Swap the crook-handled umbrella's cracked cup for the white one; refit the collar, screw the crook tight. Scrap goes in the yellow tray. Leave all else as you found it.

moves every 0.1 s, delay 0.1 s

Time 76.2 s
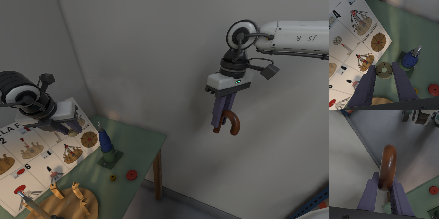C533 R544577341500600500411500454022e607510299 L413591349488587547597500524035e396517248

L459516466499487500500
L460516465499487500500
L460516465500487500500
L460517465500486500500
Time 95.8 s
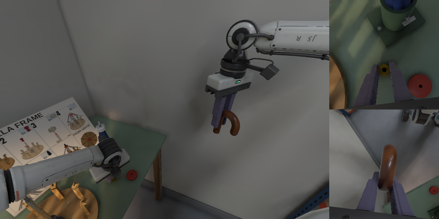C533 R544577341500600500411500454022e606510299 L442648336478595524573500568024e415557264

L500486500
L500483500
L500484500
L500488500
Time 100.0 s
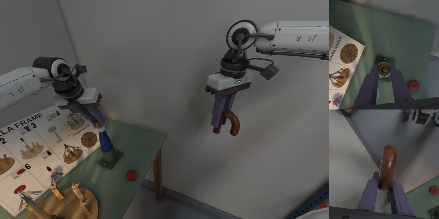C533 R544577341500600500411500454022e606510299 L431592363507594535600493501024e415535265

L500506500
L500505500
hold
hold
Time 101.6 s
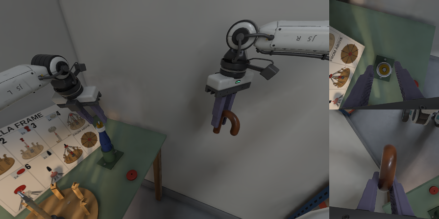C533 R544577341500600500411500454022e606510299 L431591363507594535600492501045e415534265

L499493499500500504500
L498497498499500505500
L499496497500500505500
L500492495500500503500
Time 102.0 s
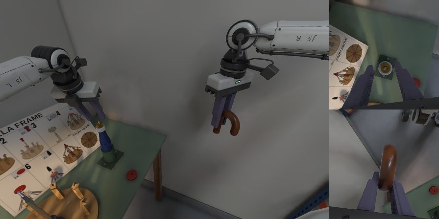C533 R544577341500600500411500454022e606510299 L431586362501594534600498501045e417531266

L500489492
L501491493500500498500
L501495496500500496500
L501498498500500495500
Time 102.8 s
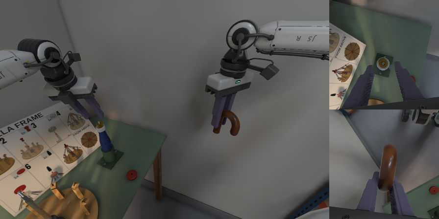C533 R544577341500600500411500454022e606510299 L431582359506594535600493501045e412529263

B500500503
B502500511
B503500522
B505500534
R498500500 L499500499 B506500544
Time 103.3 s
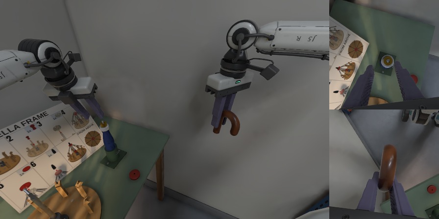C533 R544577341500600500411500454022e606510299 L431582359506594535600493501045e412529263

L499500499 B507500553
B508501561
L499500500 B510501568
B510501572
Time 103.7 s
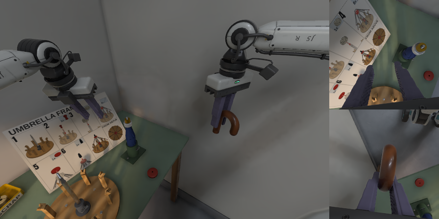C533 R544577341500600500411500454022e603510302 L431582359506594535600493501045e410529261

R499500501 L499500500 B510501575
L500500499 B510501576
B510500575
B510500571
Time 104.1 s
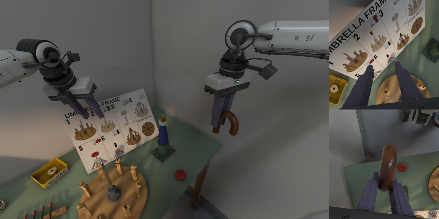C533 R544577341501600500411500454022e603509303 L431582359506594535600493501045e409529260

B510500567
B509501561
B507501553
R501499499 B505500543
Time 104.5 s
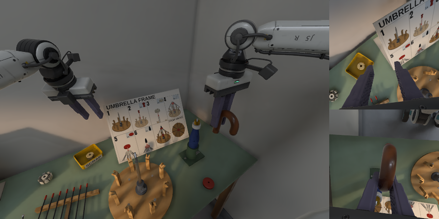C533 R544577341501600500411501454022e606509299 L431582359506594535600493501045e411530263

B504500533
L502499500 B503500522
L501500501 B502500510
R501500500 L502500501
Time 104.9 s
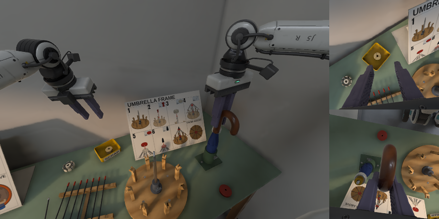C533 R544577341501600500411501454022e606510299 L431582359506594535600493501045e411530263

hold
hold
hold
R502500504
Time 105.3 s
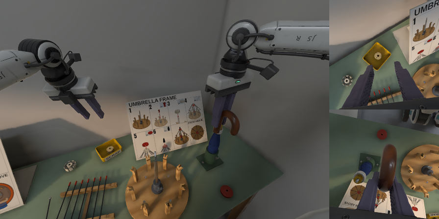C533 R544577341500600500411500454022e606510299 L432582359506594535600493501045e412529263

R507500510
R513500520
R517500528
R518501530500499500500
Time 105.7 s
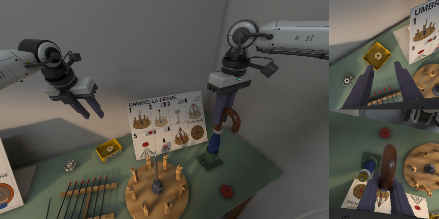C533 R546577345500600500411500454022e606510300 L432582359506594535600493501045e412529263

R517503528
R512504520
R506505512
R502507505
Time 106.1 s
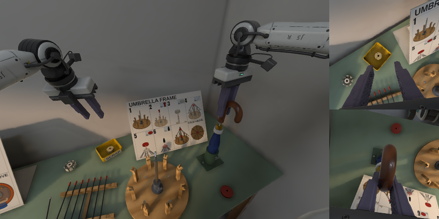C533 R554578358500600499412500453022e604511302 L432582359506594535600493501045e412529263

R501508502
hold
R500501500
hold
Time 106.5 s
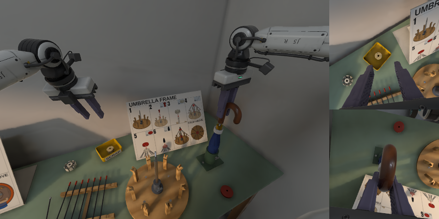C533 R555581359500600500412500453022e604512303 L431582359506594535600493501045e412529263

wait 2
R500501499
R500502499500501500500
R500503500
R500504500
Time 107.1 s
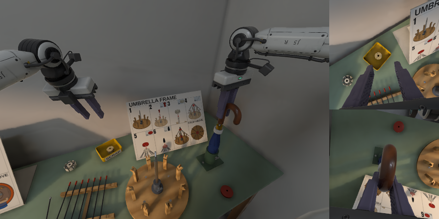C533 R555581359500600500411500454022e604512302 L432582359506594535600493501045e412529263

R500506500
R500506500
R500505499
R500505499
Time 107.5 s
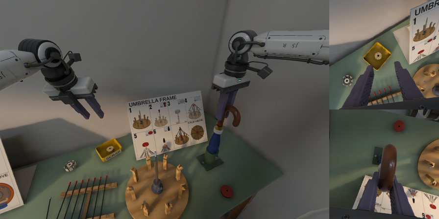C533 R555584359500600500411500454022e605512303 L432582359506594535600493501045e412529263

hold
hold
hold
R500504499500511500500
R500504499500525500500
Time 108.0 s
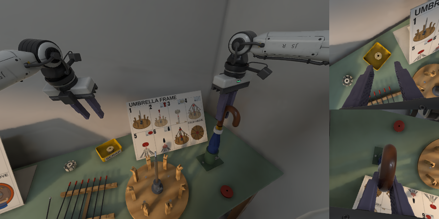C533 R555584359500600500411500454022e605512303 L432582359506594535600493501045e412530263

R500504499500537500500
R500504499500546500500e500499499
R500504499500551500500
R500504499500551500500
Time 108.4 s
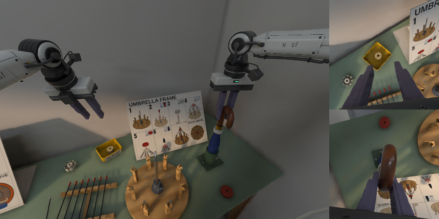C533 R555584359500600500400500505022e604511303 L432582359506594535600493501045e412530263

R500504499500551500500
R500504499500551500500
R500504499500551500500
R499504499500551500500
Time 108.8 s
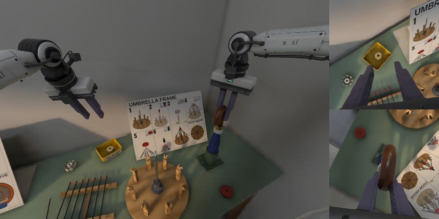C533 R555584359500600500425500567022e603508302 L432581359506594535600493501045e412529263

R499504499500551500500e498495499
R499504499500551500500
R499504499500551500500
R499504499500551501500
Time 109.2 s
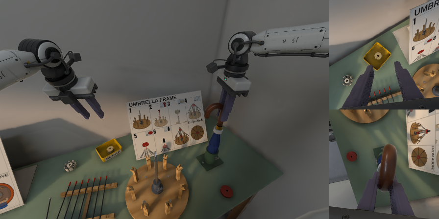C533 R555584359500600500503500600022e601505301 L432582359506594535600493501045e412530263

R499504499500551501500
R499504500500550500500
R499504500500542500500
R499504500500531501500
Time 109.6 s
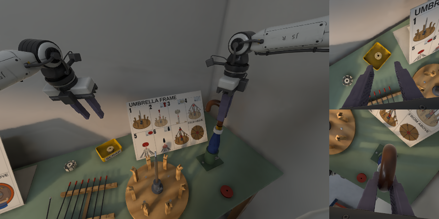C533 R555584359500600500572500570022e598500300 L432582359506594535600493501045e412530263

R499501500500517501500
R499498500
R499497500
hold
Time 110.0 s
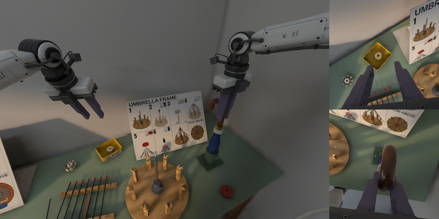C533 R555584359500600500589500546022e597498299 L432582359506594535600493501045e412529263

hold
R500499500500500500500
hold
hold
hold
R500500500
hold
hold
hold
R500500500500500500513
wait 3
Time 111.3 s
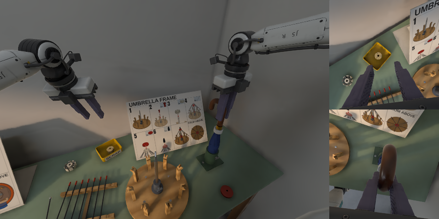C533 R555584359500600500589500546022e597498299 L432582359506594535600493501045e412529263

hold
hold
R501499498
R503497493
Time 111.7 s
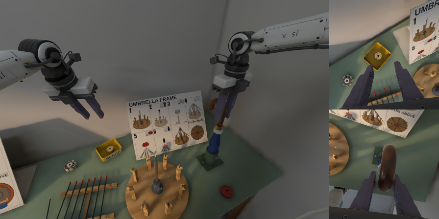C533 R555584359500600500589500546035e597498299 L432582359506594535600493501045e412530263

R506494488500500500465
R508492483
R504491480
R493488484
